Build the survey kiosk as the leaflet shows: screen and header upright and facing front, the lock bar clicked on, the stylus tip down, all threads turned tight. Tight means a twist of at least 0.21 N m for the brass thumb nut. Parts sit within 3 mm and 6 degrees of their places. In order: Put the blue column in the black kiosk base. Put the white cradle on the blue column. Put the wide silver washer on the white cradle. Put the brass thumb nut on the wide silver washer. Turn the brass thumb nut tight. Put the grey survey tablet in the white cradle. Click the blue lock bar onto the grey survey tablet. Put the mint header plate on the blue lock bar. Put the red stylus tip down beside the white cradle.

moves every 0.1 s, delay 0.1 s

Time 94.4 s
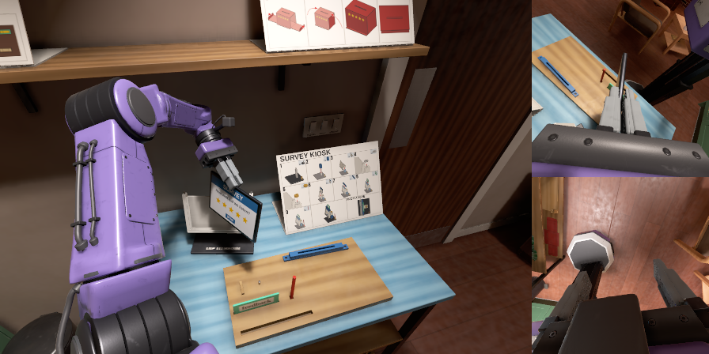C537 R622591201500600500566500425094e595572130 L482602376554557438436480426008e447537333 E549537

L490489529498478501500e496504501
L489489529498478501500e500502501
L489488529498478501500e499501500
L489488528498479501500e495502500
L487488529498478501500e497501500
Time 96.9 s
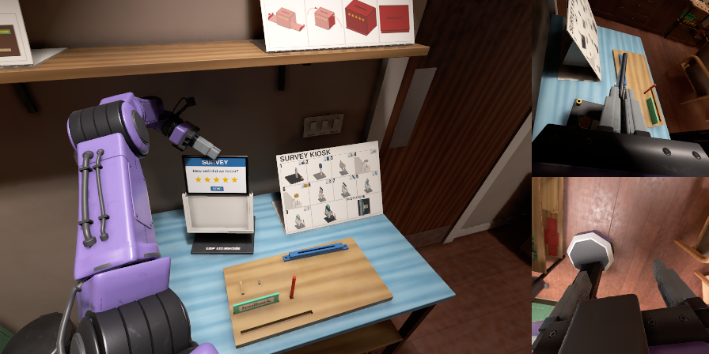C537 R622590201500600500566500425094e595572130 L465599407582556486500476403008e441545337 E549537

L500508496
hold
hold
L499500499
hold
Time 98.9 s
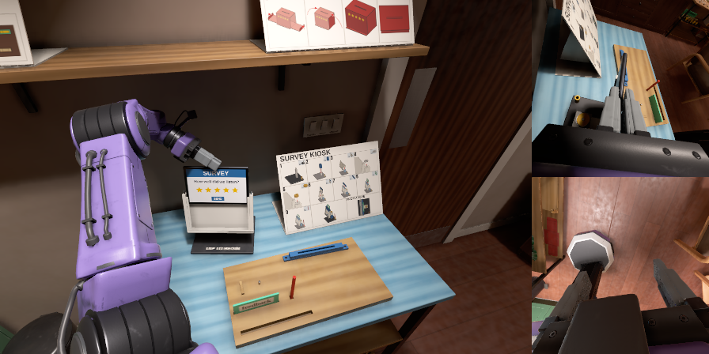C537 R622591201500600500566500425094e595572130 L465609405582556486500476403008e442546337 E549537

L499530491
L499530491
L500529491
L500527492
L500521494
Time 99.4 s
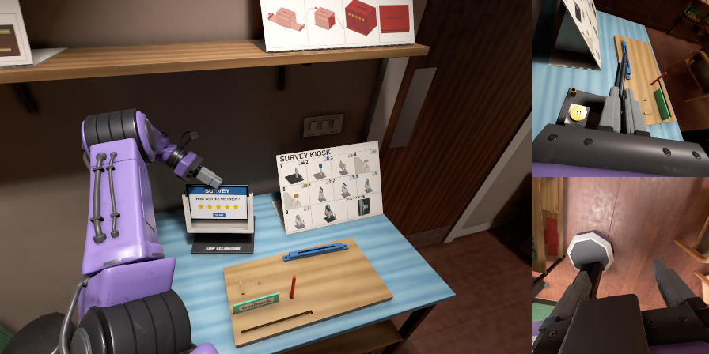C537 R622590201500600500566500425094e595572130 L465623401582556486500476403008e442550339 E549537

L500515495
hold
hold
hold
L500500499500500500516
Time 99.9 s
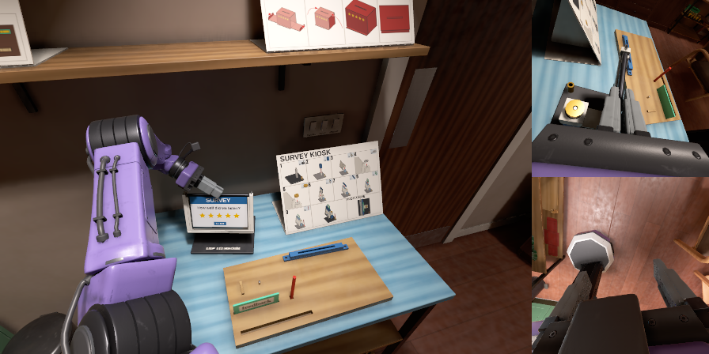C537 R622590201500600500566500425094e595572130 L466630399582556486500476403008e442552340 E549537

hold
hold
hold
L499500500
L494496501
L490491503
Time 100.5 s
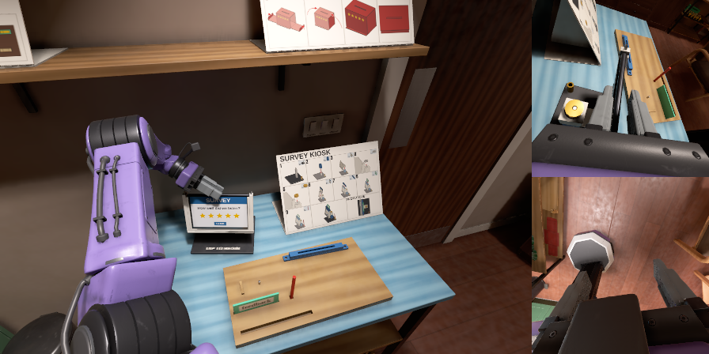C537 R622591201500600500566500425094e595572131 L465630399582556486500476403024e442552340 E549537

L495482508500500501500e502496499
L506476512500500504503
L528478512501500508500
L547485509501499512500
L559492503501499515500
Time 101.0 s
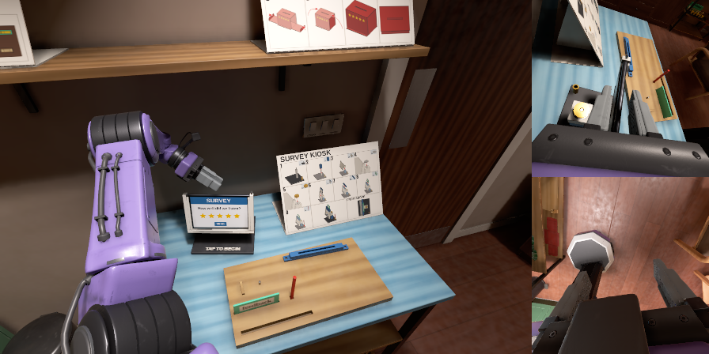C537 R622591201500600500566500425094e596572130 L467623403579560486501476403027e445549340 E549537

L561496499502499516505e558472492
L561499494502499516500e561476488
L560501491502499516503e561480484
L559503488502498516500e559484481
L558505486502498516500e558489478
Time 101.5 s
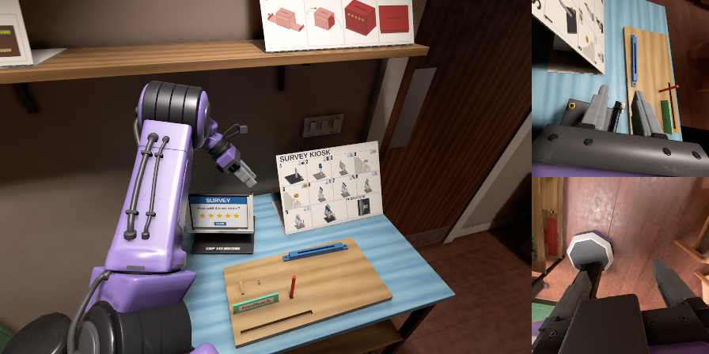C537 R622591201500600500566500425094e595572131 L494621402562577489508480402035e471537336 E549537

L557508483502499516500e557494476
L556511481502499516500e555499474
L555515478502499516500e554503472
L552519476502499516503e552508471
L548526475502499516500e549515472
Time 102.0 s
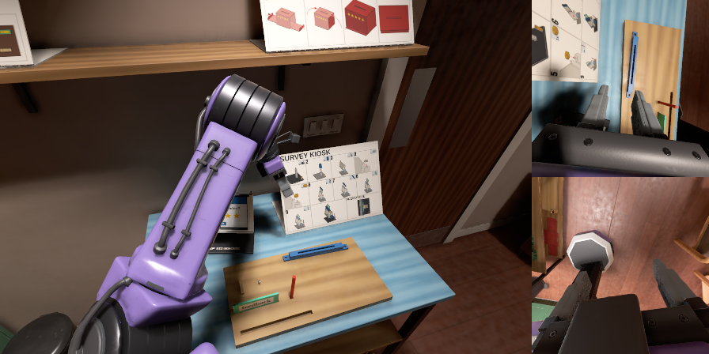C537 R622591201500600500566500425094e595572131 L521625395540591493515486402035e497534325 E549537

L544532475503498516500e546521474
L537541476503498515500e542528477
L531548478503499515500
L522555483502499515500
L515558487502499514500
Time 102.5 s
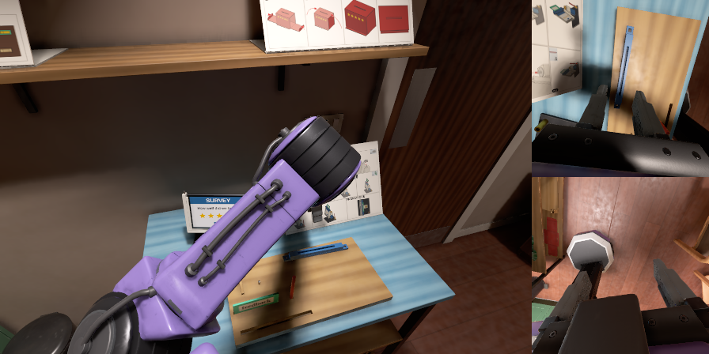C537 R622591201500600500566500425094e595572131 L540641384516599497520494402038e518545314 E549537

L507558492502499511500e515539503
L503554496502499507500e508535508
L501541499
L500528500501500501500
L500514500
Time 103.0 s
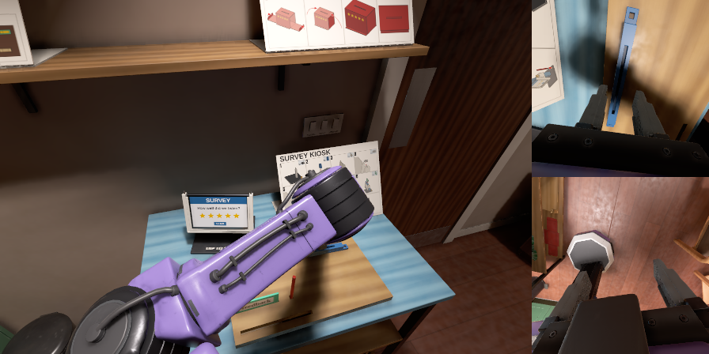C537 R622591201500600500566500425094e595572131 L544666380500600499522499402038e525562315 E549537

hold
L500500500
hold
hold
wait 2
L500500501
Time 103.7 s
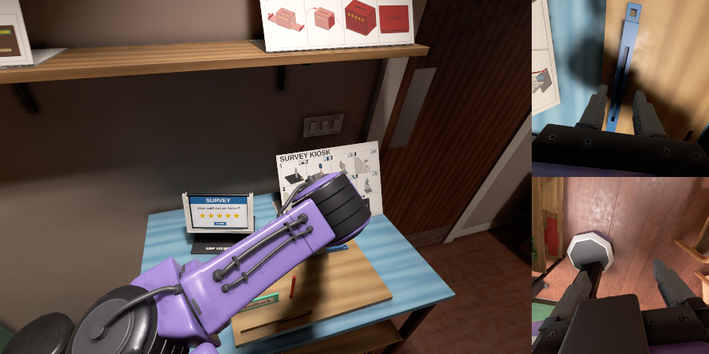C537 R622591201500600500566500425094e595572131 L544670380500600500522500402038e525564315 E549537

L499500501
hold
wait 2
L500506500
L500512501
L499517501
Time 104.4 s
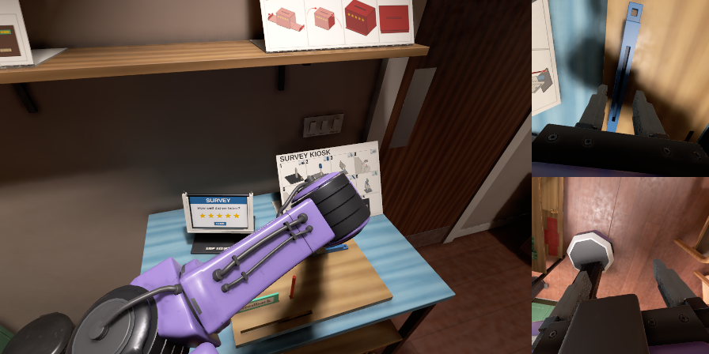C537 R622591201500600500566500425094e595572131 L544670380500600500522500402038e525565316 E549537

L499519501
L500517500
L500515499
L500508500
L500504500
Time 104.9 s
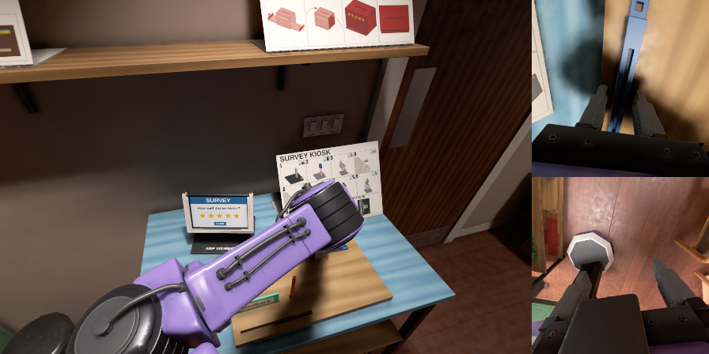C537 R622591201500600500566500425094e595572131 L544678380500600500522500402038e524570318 E549537

hold
L500500500500500500462
hold
hold
hold
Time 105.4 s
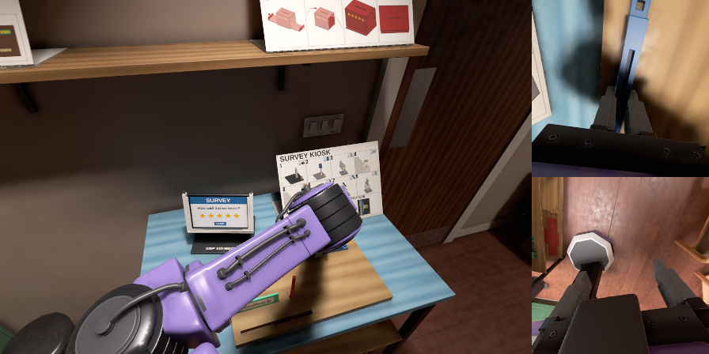C537 R622591201500600500566500425094e595572131 L544679380500600500522500402017e524571318 E549537

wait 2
L499493500
L498484500
L495469499500501500500
L489458497499502500500e499466490
L479450495497502500500e496460490
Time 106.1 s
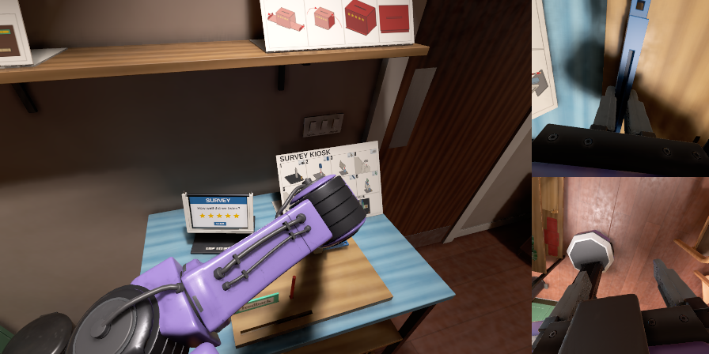C537 R622591201500600500566500425094e595572130 L543672380500600500521500402017e524567317 E549537

L470449494496503500500e491458492
L461452495495504499500e486458494
L455456497495504499500e482461498
L451459499495504500500
L449462501494504500500
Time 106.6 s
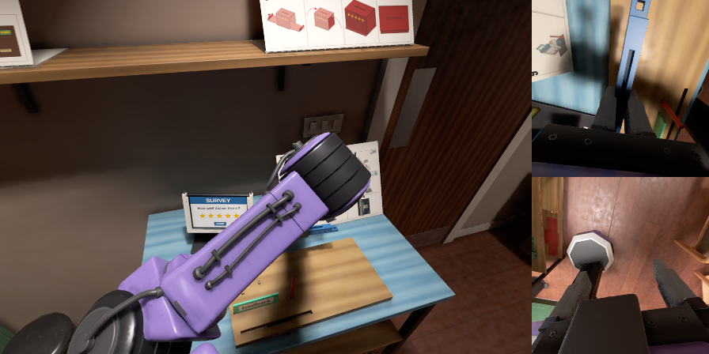C537 R622591201500600500566500425094e595572131 L527650378502600495516494401017e520548313 E549537

L447464504494504500500
L447466507495504500500
L446468511495504500500
L446470514495504500500
L446471517495504500500e473492517
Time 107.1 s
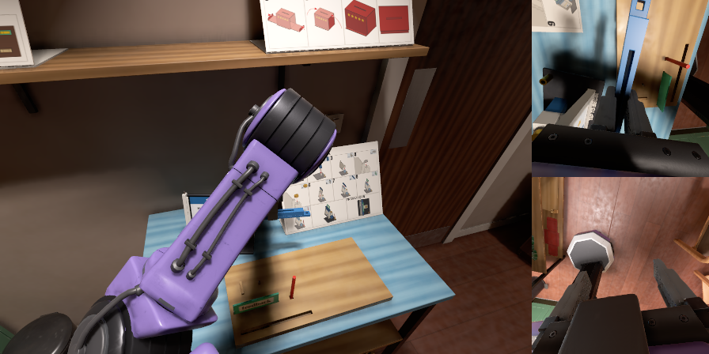C537 R622591201500600500566500425094e595572131 L503634381502599487509487401017e508536317 E549537

L447472520496504500500
L448473523496504500500
L449474525496504500500
L449477529495504501500
L451482531496504501500
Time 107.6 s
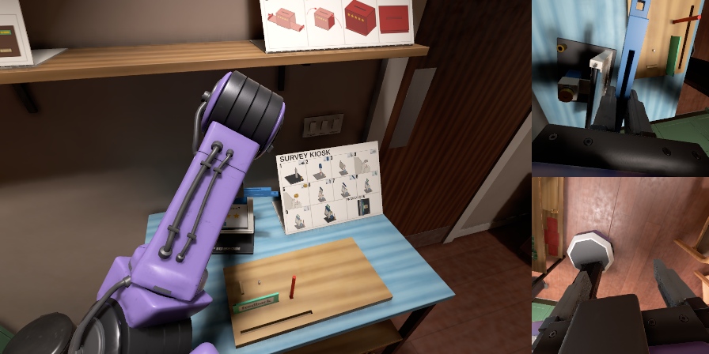C537 R622591201500600500566500425094e595572131 L479621391501598480503480402017e494533326 E549537

L457493530497503501500
L466504525
L480512514
L492514503
L500510498
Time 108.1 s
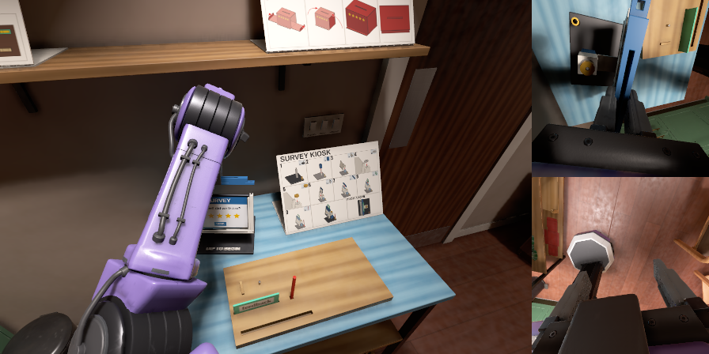C537 R622590201500600500566500425094e596572130 L463621402500597476500476403017e480540337 E549537

hold
L501501499
hold
hold
hold
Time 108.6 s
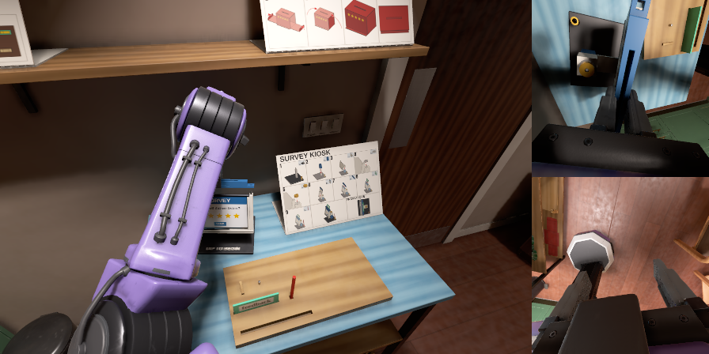C537 R622591201500600500566500425094e595572131 L463623401499597476500476403017e481541337 E549537

L500503498e503503502
L500506497e504503501
L500509496e504503501
L500510497e503502501
L500510497e502502501
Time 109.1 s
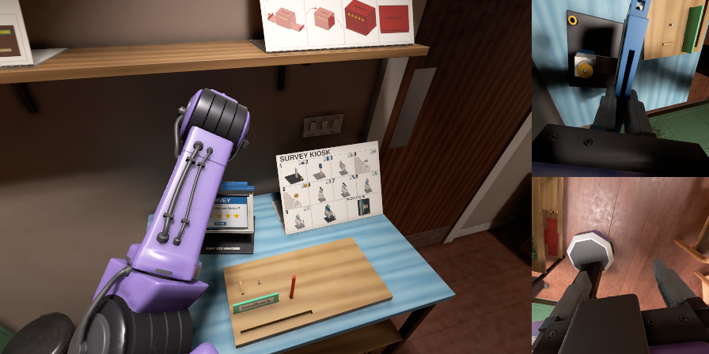C537 R622591201500600500566500425094e595572131 L463625400499597476500476403017e482542337 E549537

L500510497e502503501
L500509497e502503501
L500509497e502503501
L500509497
L500512496
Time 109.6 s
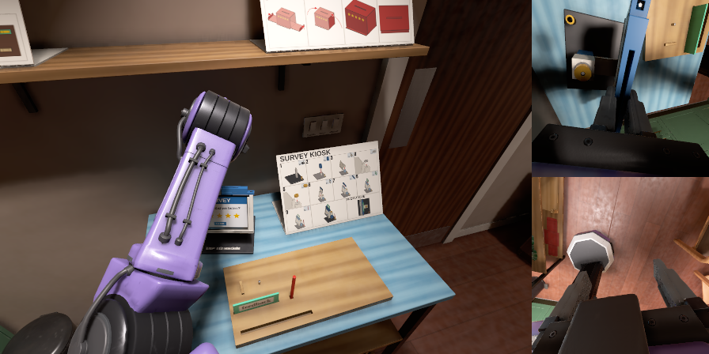C537 R622591202500600500566500425094e595572131 L463629400500597476500476403017e482543338 E549537

hold
L500511496499500500500
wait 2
L500507497
L500504498
L500500499
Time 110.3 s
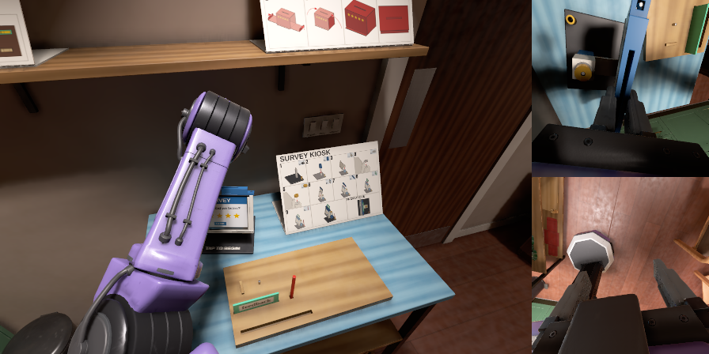C537 R622591202500600500566500425094e595572131 L463629400500597477500477403017e483543338 E549537

L500497500
L500496500
hold
hold
L500496500499500500517
hold
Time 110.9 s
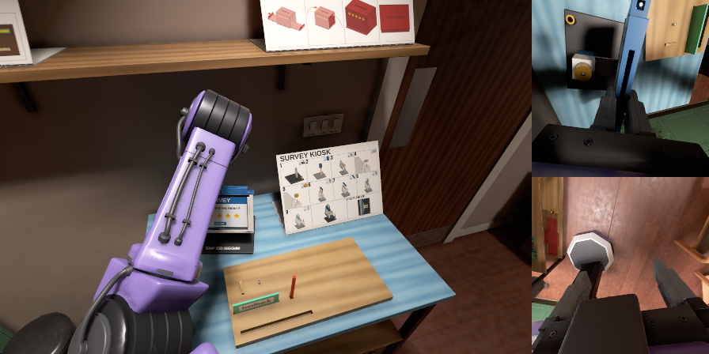C537 R622590201500600500566500425094e596572130 L463629399500597476500476403017e483542337 E549537

hold
hold
L500500500
L500494502
L501486502
